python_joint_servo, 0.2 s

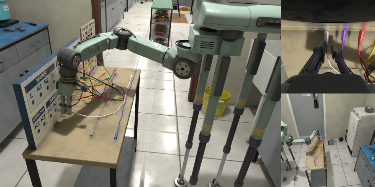R joints 24 102 -90 95 94 -86 71, 746 220 849, 14 0 -99, 1 -100 0, 19. Torso joints 595. Base. Camera 364 1019 1410, 6 -87 -49, -99 -10 4
arm.servo_j([0.418, 1.783, -1.569, 1.660, 1.647, -1.504, 1.237])
arm.gripper.move(0.019)
torso.move(0.595)
base.move(0.000, 0.000, 0.000)

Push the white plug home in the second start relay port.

arm.servo_j([0.422, 1.781, -1.581, 1.647, 1.583, -1.472, 1.236])
arm.gripper.move(0.018)
base.move(0.000, 0.000, 0.001)
